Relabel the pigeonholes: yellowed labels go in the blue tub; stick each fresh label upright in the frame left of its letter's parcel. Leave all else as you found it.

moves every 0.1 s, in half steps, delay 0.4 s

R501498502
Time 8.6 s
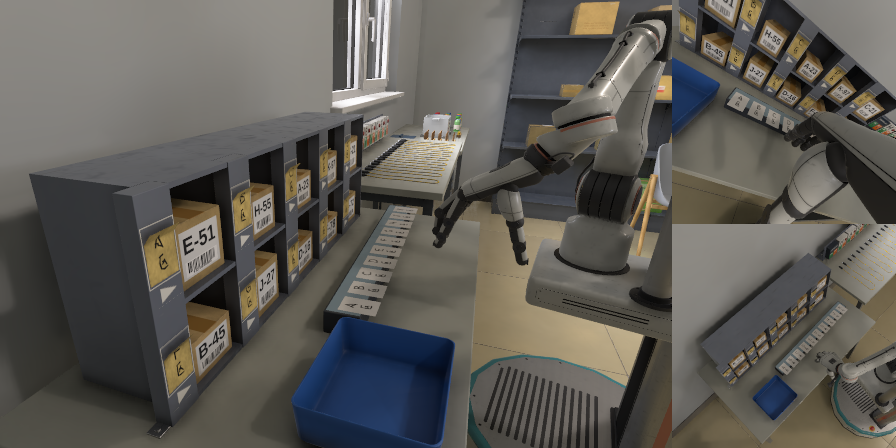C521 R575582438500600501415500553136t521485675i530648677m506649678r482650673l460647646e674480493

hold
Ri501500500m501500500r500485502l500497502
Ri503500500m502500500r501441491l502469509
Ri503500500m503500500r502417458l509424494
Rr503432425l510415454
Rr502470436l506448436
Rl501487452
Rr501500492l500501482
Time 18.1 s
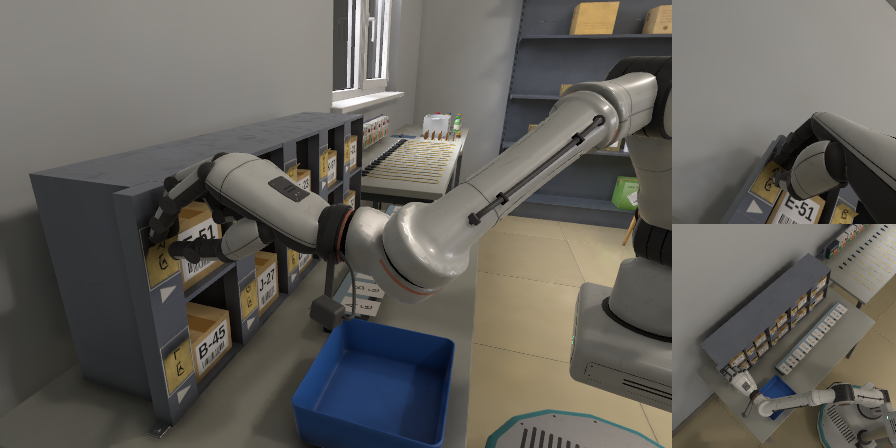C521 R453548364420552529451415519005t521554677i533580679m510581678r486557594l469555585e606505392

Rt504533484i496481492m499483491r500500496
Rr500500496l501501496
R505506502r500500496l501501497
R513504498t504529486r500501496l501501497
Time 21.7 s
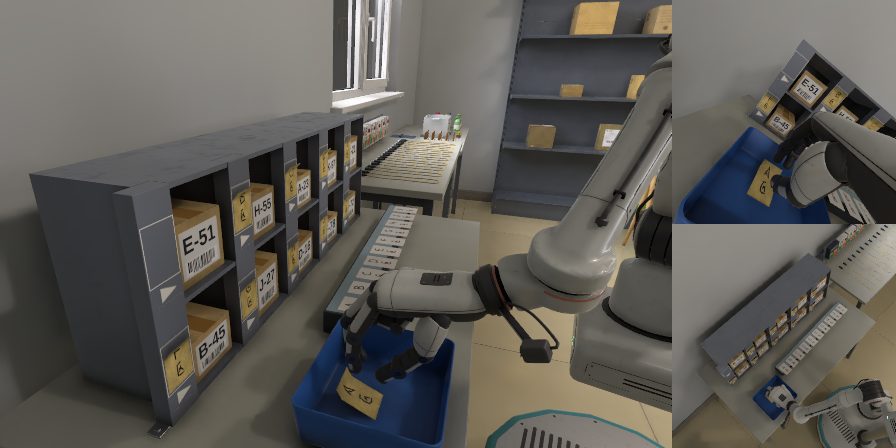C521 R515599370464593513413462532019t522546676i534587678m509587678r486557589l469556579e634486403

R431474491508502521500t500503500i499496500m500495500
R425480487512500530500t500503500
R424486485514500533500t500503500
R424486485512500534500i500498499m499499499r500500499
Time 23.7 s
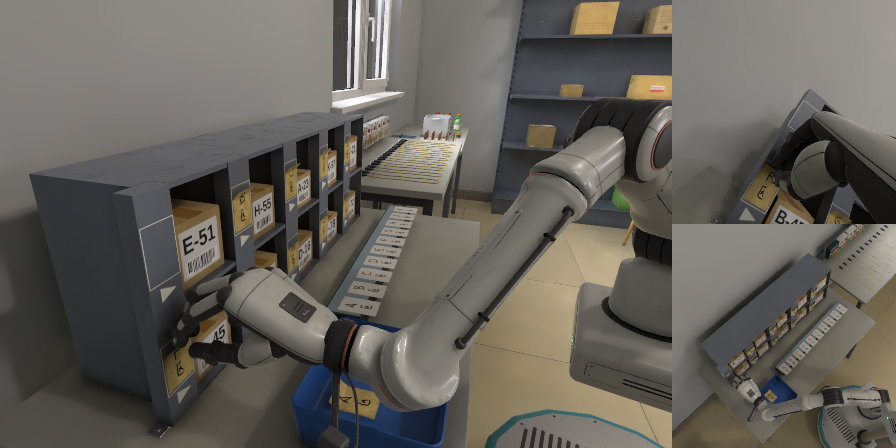C521 R454585363421554529450416519004t521554677i534579678m509579678r486557594l469556585e597519386

R495496503501500502500
R487498504
R487504504501498502500
R495510503
R499514503500500500500
R499516503i500502501
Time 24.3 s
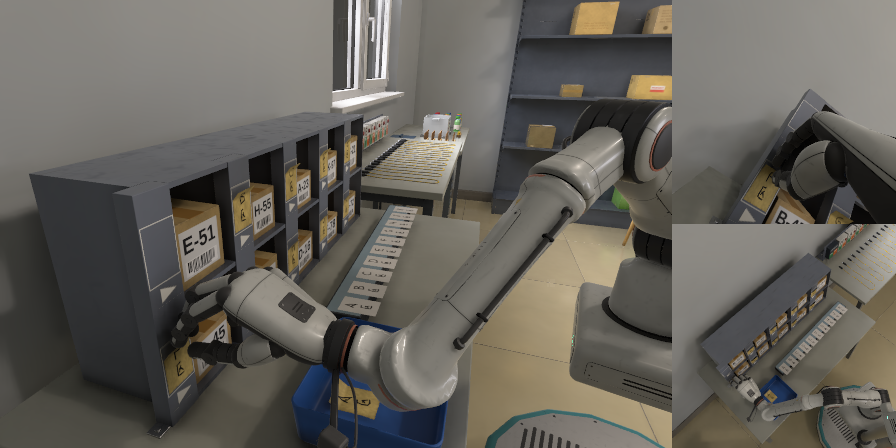C521 R453585364421553529450415519004t521554677i534579678m509579678r486557594l469556585e596520386

R505516502
R509516500
R509520500m501499500
R506514499t500503500i500498499
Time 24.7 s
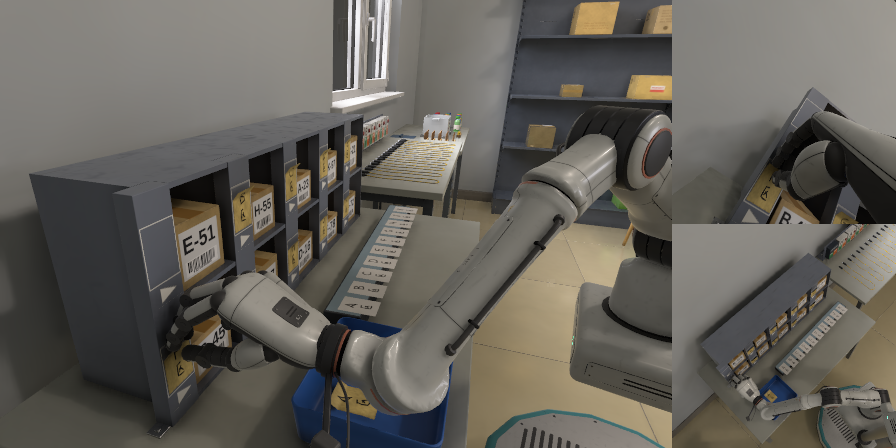C521 R452587364420552529451415518003t521554677i534578678m509579678r486557594l469556585e595522386

R504508500t500505500m500499500
R501504502t500505500
R501502502t501507497i499494498m499495497r500500498l501500499
Rt502518492i498488496m499489495r500500496l501500496
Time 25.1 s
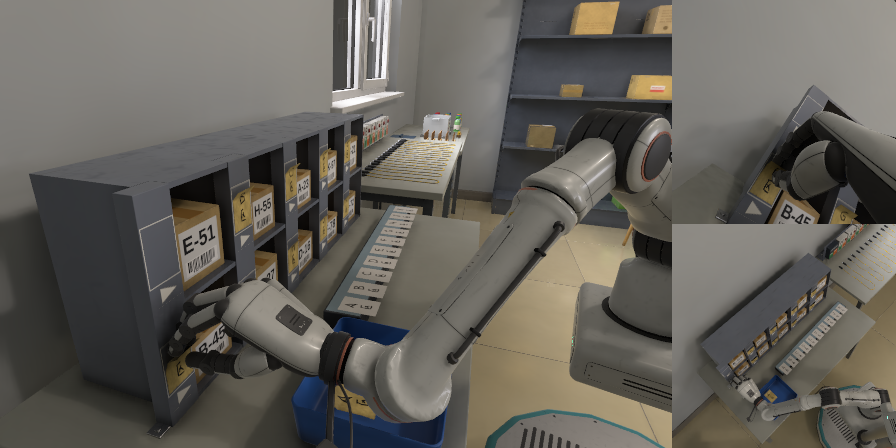C521 R453590364420553529451415518005t521554677i534581679m509581678r486557594l469556585e595522385

Rt503529486i496483494m499483492r500500496
Rt504532485i496482493m499483492r500500496l501501496
R504502500t504532485r500500496l501501496
R512498497i496482492r500500496
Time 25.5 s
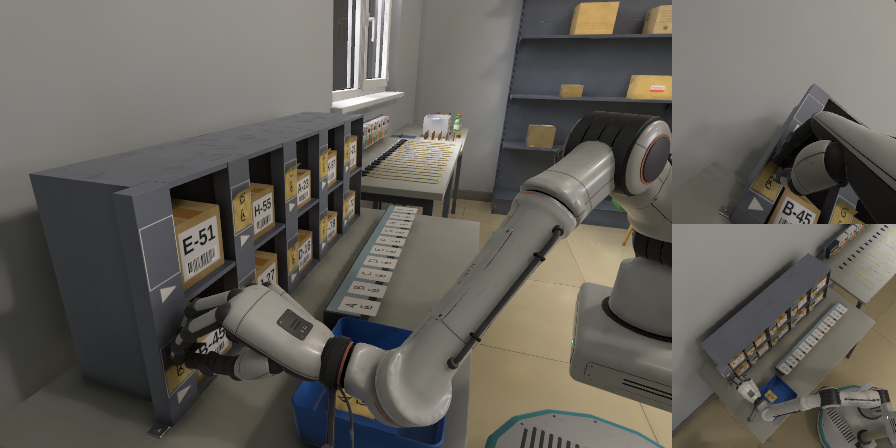C521 R453591363420553529451415518000t522560676i534579678m509579678r486557593l470556584e594523385

R525494492r500501496l500501497
R537486489r500501496l500501497
R550476489499500498500
R566464499497500488500r499501496l500501497
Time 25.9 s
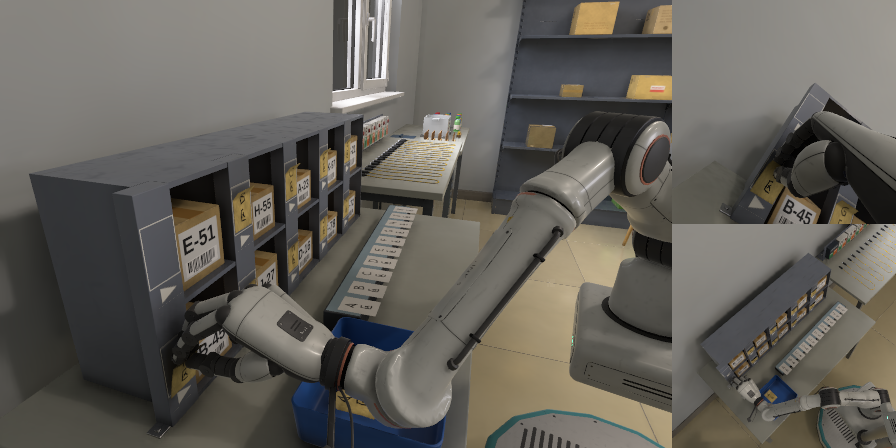C521 R454592363420553529450415518000t522562675i534577678m510577677r486557587l470557578e595522385

R579456507492500479500
R588450513489502472500
R592456516488502466500r500502499l500501499
R599464517486500462500
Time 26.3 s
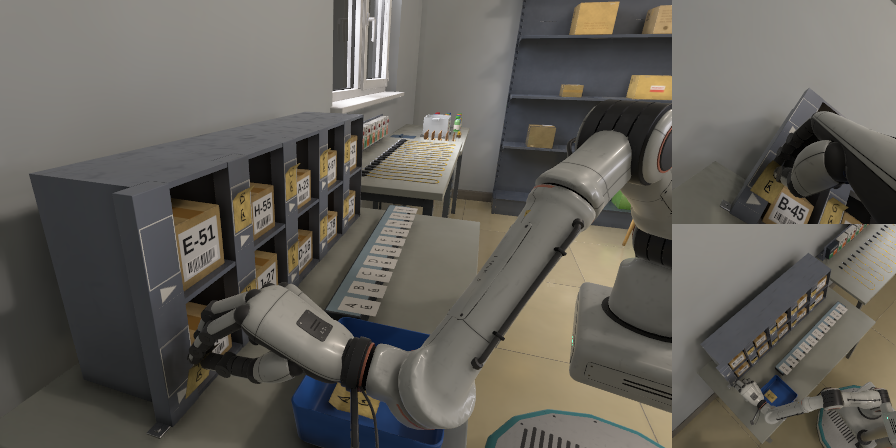C521 R463589361421554528449416518000t522562675i533577678m510577677r486558583l470558575e602513386

R604478519486500462500
R603494519486500462500r499502499
R602510518486500462500
R587528516488500466500
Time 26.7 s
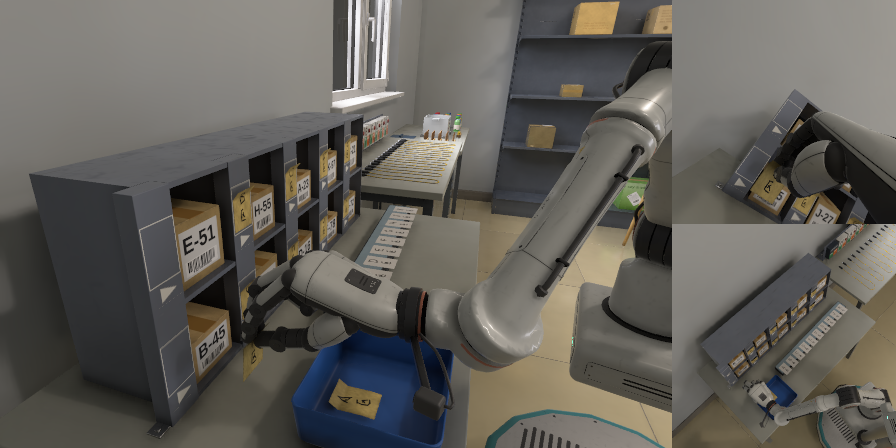C521 R483580364434571524433430524000t522562675i533577678m510577677r486559580l469560573e620494395

R575542513489500472500
R551556509494502483500
R529562506t503525489i498486494m498488494
R515558504t501510497i499495498m499495498
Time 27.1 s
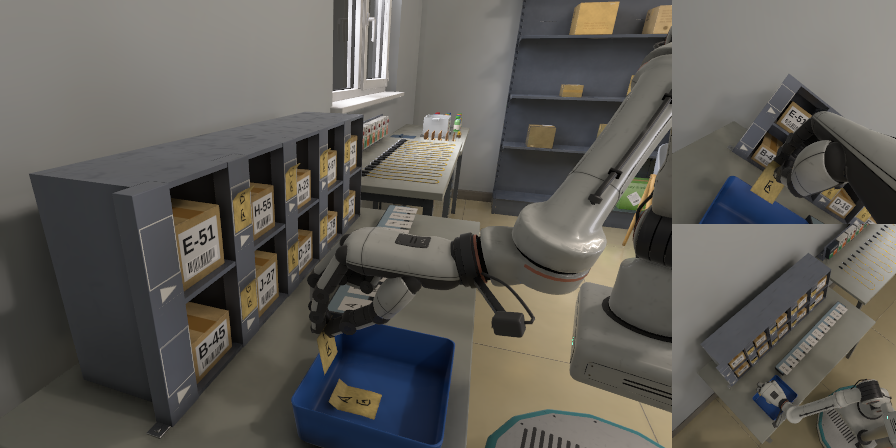C521 R505582368455588516417452530000t522562675i533577678m510577677r485561580l469560572e636485405

R506544504t500499500i500501500m501500500
R501524502t500499500i499501500m501501500
R501510502t500499500i499501500m500502500
Rt500499500i500502500m500502500
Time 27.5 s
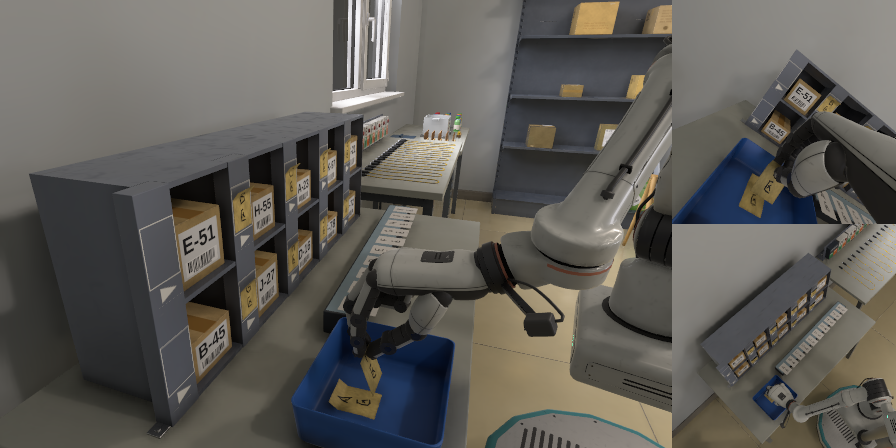C521 R516594370464592513413461532000t522561675i533577678m509577677r485561580l469560572e635485404

Rt500494500i500505500m500505500r500499501l500499501
Rt500488501i501508500m499508500r501496504l501497504
Ri501506500m499506500r500497509l502496506
Rt500493501r500500507l501499505
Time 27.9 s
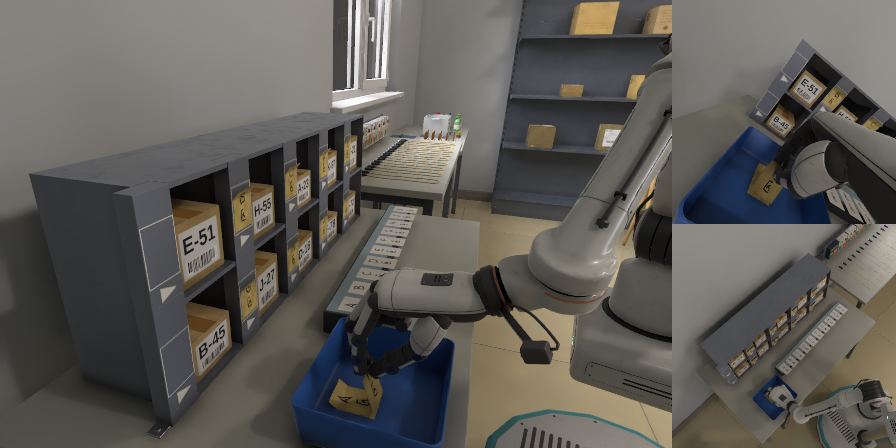C521 R516599370464592513413462532000t522559675i532579678m510579678r485561580l469560572e633486403

Rr500500504l500499503
R501496502r500500503l500500502
R495484504r500500503l500500502
R486468509t500503500i500498500m500498500r500499505l501499505
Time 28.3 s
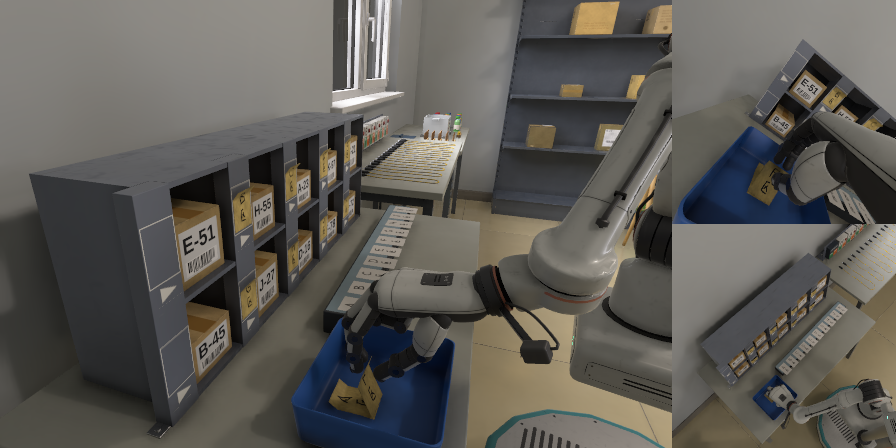C521 R516599370464592513413462532017t521548676i534587678m509587678r486557586l470556578e634486403

R476452518500498500500t500505500i500495500m500495500
R468440526500498504500t500505500
R463432538504500513500t500505500i500495500m500495500
R459428544509500522500t500503499i500498500m500499500
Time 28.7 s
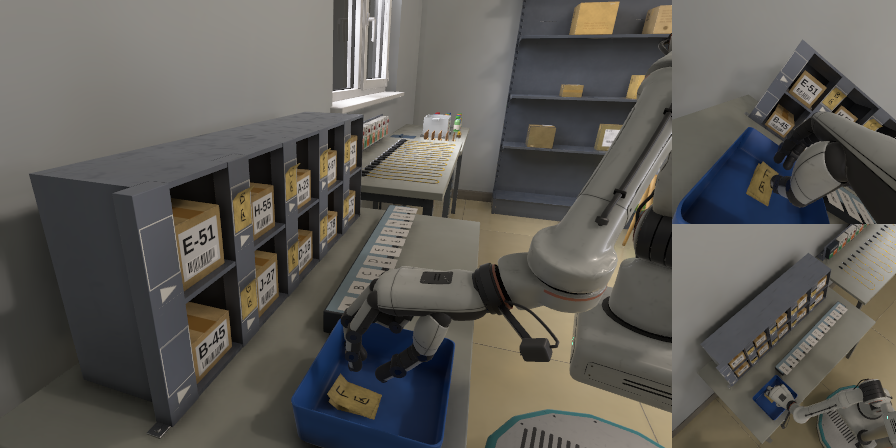C521 R515597371464592513413462532019t522546677i534587678m509587678r486558590l469556581e634485404

R460430546510500526500t501514496i499493498m499494498r500501497l500501498
R460430546511500528500t500502499i500499499m500499499r500501500l500501500
R457428549510502531500t500508497i499495498m499495498r500500498l501501498
R458430547509502529500t501513495i498493498m499493497r500500496l501501496
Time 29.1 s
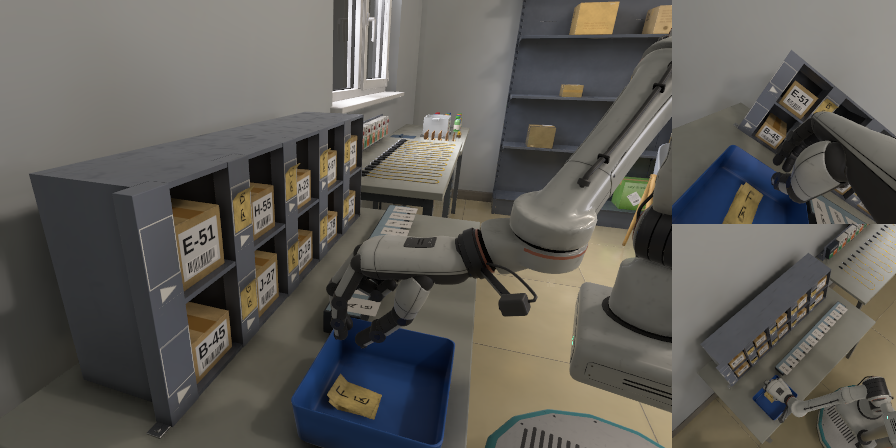C521 R507584377458590515416456530007t522553677i534581678m509581678r486557594l470555584e637484408

R456428548511500528500t502516495i498492498m499492497l501501496
R457428549512500530500t501510496i499495498m500496498r500500496l501501496
R458432547509500529500t499491503i501503501m501505502r500500503l500499502
R460434546509500529500r500501505l500499502
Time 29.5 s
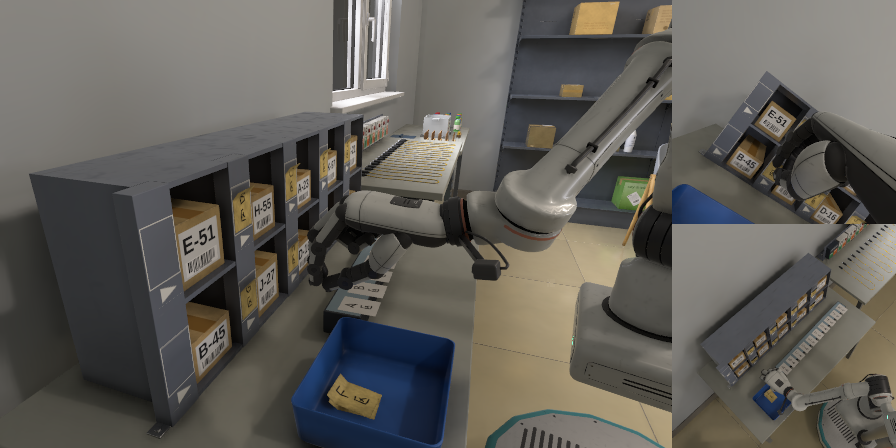C521 R496568387441578521427438527000t522561674i533576676m508577676r486557592l470556583e638483411

R462444541509502524500m501504502
R465454534507502519500m500501501r500500503l500500503
R466468530503500512500
R463476529
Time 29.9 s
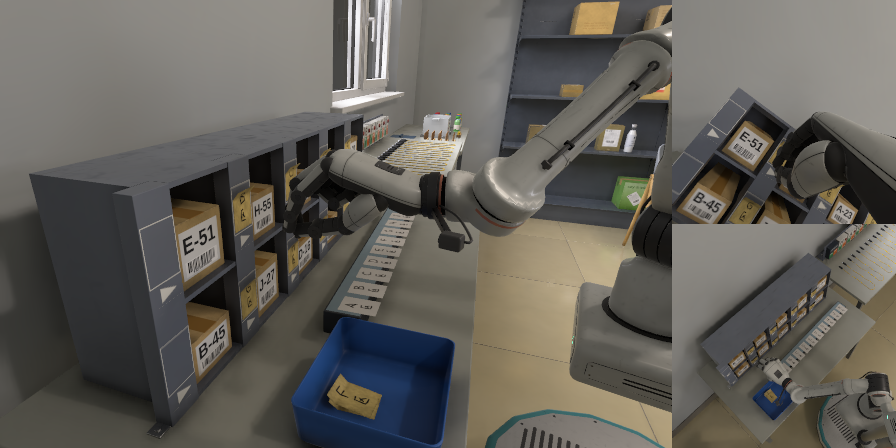C521 R485552397427563526440423521000t521560675i533577677m509577676r486557590l470556580e635484413

R468492522
R476500514
R487504506
R495502504
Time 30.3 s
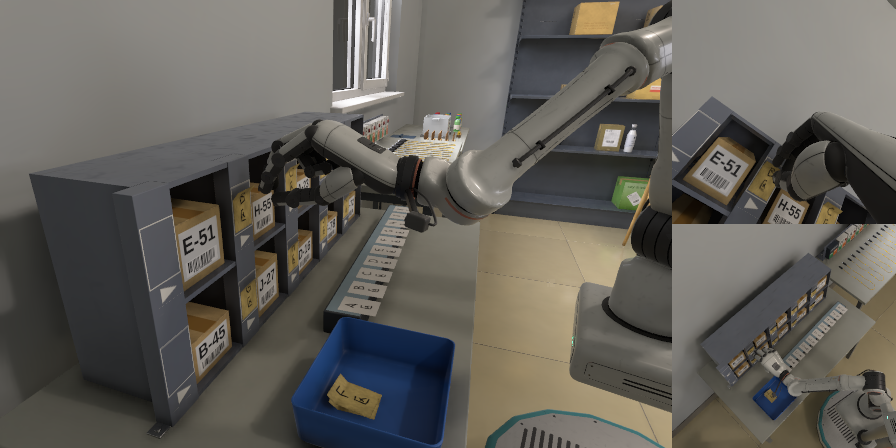C521 R476542405421554529449416518003t521554676i533579678m509579678r486558594l470556584e631485413

hold
hold
hold
R489500505
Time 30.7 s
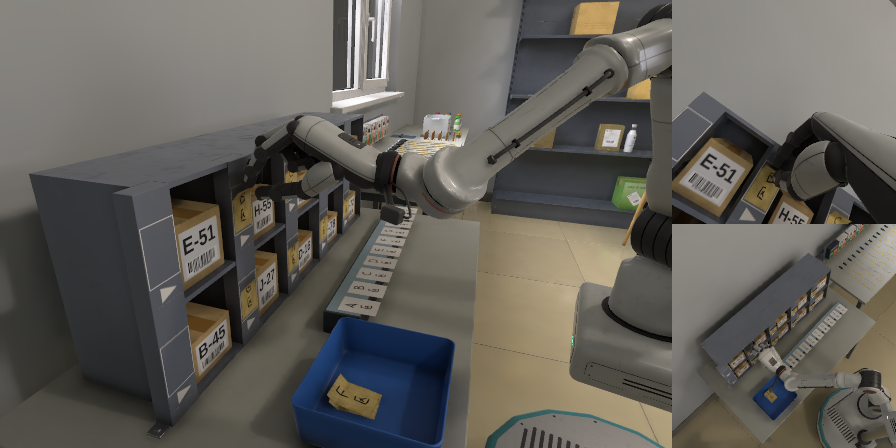C521 R471542407421554529450416518003t521554676i533579678m509579678r486557594l470556584e628486413

R478502510501500502500
R480508510
R493510503
R497516504m500503501
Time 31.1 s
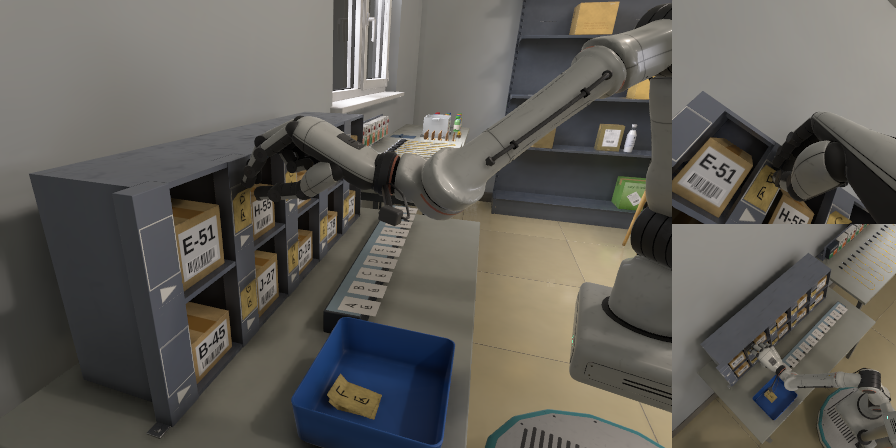C521 R470542408420553529450415518003t521554676i533579678m509579678r486557594l470556584e627487413

R499518503i501503501
R503516501m501503502
R506518499i501502501
R506522499i500501501
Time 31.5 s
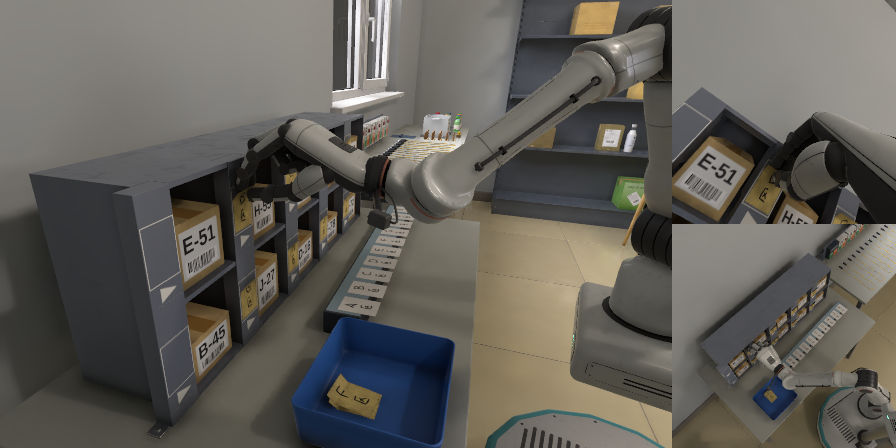C521 R468544408420552529451415518002t521554676i533577677m509577677r486557594l470556584e624488413

R504524500t501502500
R504510500t501504501m499498499
R503504501t500504500i500499499
R501502502t500502500i500497499m499497499
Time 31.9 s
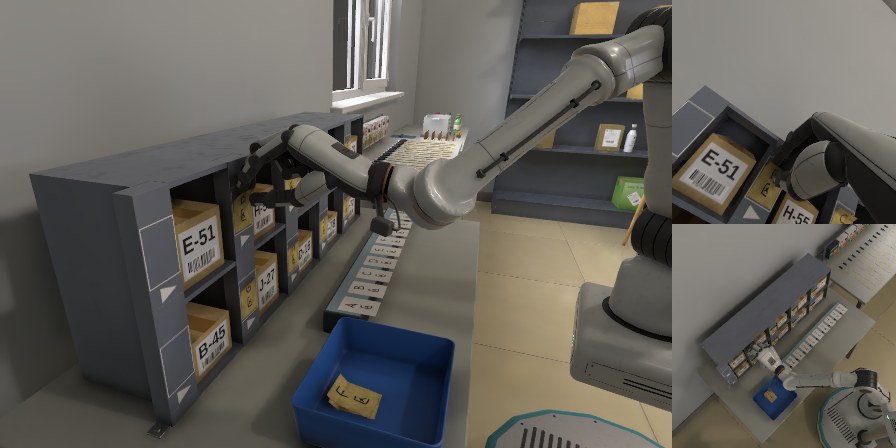C521 R469547408420552529451415518006t521554676i534581679m510581679r486557594l470556584e624488412

Rt501507497i499493498m500493497r500500498l501500499
Rt502519492i497487496m499488494r500500496l501500497
Rt504531485i496482493m499483491r500500496l501501496
R504500500t504533484i496482492m499482491r500500496l501501496
